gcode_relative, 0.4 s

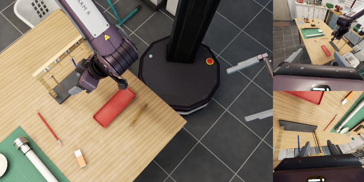R 417 -420 188, 10 -62 -78, 96 -14 23, 60. L 476 30 379, 27 -83 -48, -91 -38 14, 110. Camera 710 -197 969, -34 -4 -94, -10 99 0

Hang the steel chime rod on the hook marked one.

M2
